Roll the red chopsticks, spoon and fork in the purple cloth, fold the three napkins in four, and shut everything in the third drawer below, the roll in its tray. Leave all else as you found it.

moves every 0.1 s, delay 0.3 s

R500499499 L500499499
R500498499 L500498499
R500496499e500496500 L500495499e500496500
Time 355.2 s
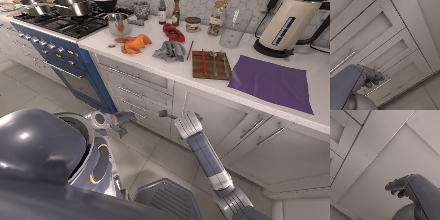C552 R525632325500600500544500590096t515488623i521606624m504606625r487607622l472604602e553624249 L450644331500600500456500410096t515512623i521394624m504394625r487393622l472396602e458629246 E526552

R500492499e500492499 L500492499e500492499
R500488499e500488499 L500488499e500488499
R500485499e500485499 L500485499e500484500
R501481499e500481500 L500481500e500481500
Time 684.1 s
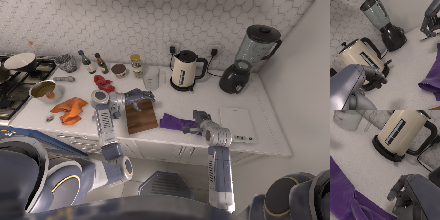C557 R538646321492599515503486599029t516516607i516577608m506544574r490540566l478539560e536624215 L474639347538591515424540450083t515503625i524404625m507404625r490460566l479461559e453628260 E506557

R519492492502497498500 L516498490494487506500
R518492492502497498500 L516497490494487506500t500503500i500497500m500497500
R518492492501497498500 L517497490494487506500
R518492493501497498500 L517498491494487506500t500502500i500497500m500497500
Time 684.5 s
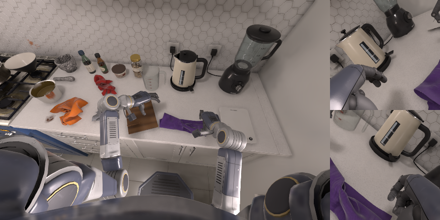C557 R545643319493598516498484599029t516516607i516577608m506544574r490540566l478539560e535624215 L480639344527595514431530434090t515506624i524401625m507401625r490460566l479461559e451629253 E506557

R518493493501497499500 L516499490494486506500
R519493492502497499500 L516498490494486506500t500502500i500498500m500497500
R519492492502497498500 L516498490494487507500
R517492492501496498500 L516497491495487507500
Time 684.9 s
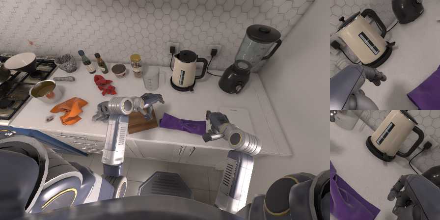C557 R553639316495598518493482598029t516516607i516577608m506544574r490540566l478539560e534624216 L487638340516598510444517419096t515509624i524397625m507398625r490460566l479461559e450629249 E506557

R515493494501497499500 L514498492495488505500
R513494495501498499500 L511498494496490504500
R509496495501498499500 L507499495497493503500
R505497496 L504499496498496502500
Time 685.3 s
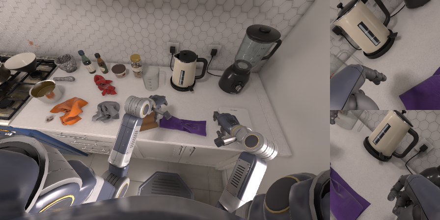C557 R561636313496598520488480597029t516516607i516577608m506544574r490540566l478539560e534625218 L493637336505600504460505409096t515510623i524398625m507396625r490460566l479461559e451629251 E506557

R502499498
hold
L500500499500500500500
hold
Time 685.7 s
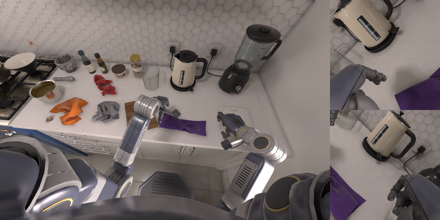C557 R564635312496598521485479597029t516516607i516577608m506544574r490540566l478539560e535626220 L496637334501600500468500405096t515510623i524398625m507395625r490460566l479461559e453629254 E506557

hold
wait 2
L499500499
hold
L498500500
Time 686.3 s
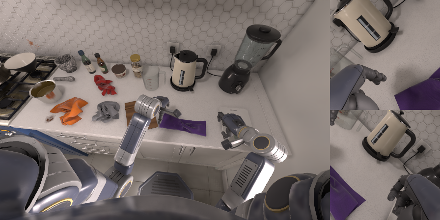C557 R565635312496598521486479597029t516516607i516577608m506544574r490540566l478539560e535626220 L496637334501600500468500405096t515510623i524398625m507395625r490460566l479461559e454629254 E506557

hold
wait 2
L505507498500499500500i500499500m500501500
L511516497499498501500
L517524496499497501500
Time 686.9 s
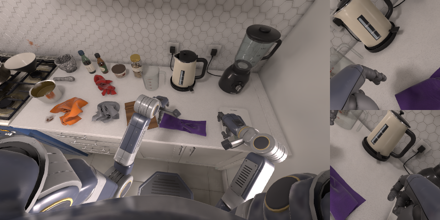C557 R565635312496598521486479597029t516516607i516577608m506544574r490540566l478539560e535626220 L496637334501600500468500405096t515510623i524398625m507395625r490460566l479461559e454629254 E506557

L520528495499497501500
L515526496500498500500
L507521498500499500500
R499499499 L502517498500499500500
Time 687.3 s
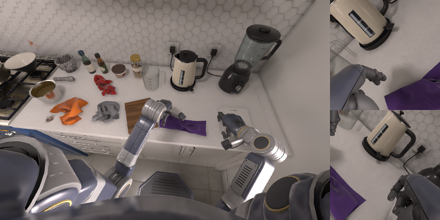C557 R565635312496598521486479597029t516516607i516577608m506544574r490540566l478539560e535626220 L501645333499600498471498404096t515510623i524397625m507396625r490460566l479461559e453629253 E506557

L500514498t500498501
L499513499i500501500m500501500
L499513499t500497501i500503500m500504500
L499509498t500496501i500502500m500502500
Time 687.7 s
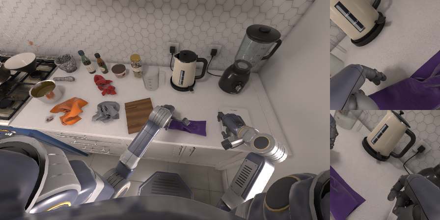C557 R565635312496598521486479597029t516516607i516577608m506544574r490540566l478539560e535626220 L504654332499600498473498404096t515510623i524397625m507396625r490460566l479461559e451629251 E506557

L499504498t500498500i500503500m500503500
L499501497t500499500
L499500496t500495501i500504501m500504500r500500498l500500498
L499500496t500492502i500504501m500505501r500500497
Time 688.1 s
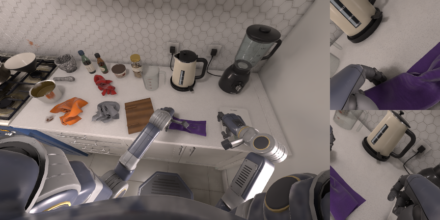C557 R565635312496598521486479597029t516516607i516577608m506544574r490540566l478539560e535626220 L504659332499600498473498404091t515506625i524400625m507399625r490460566l479461559e450629250 E506557

L499500497t500495501r500500497l501500497
L499500497t500496500m500503500r500500497
L499500496t500500499m500502500r500500497l501499498
L498500496t500499500i500501500m500503500r500500497l500500498
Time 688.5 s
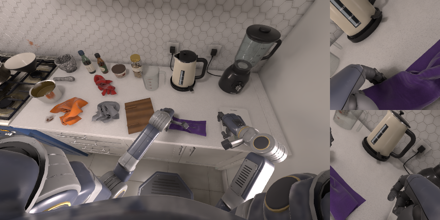C557 R565635312496598521486479597029t516516607i516577608m506544574r490540566l478539560e535626220 L504659331499600498473498404082t515500626i524404626m507402626r490460564l479461557e449629249 E506557

L498500496r500500497l500500498
Lt500498500i500502500m500503500r500499497l500500498
L499500497t500500499i500501500m500502500l500499498
L499500496t500498500i500501500m500502500
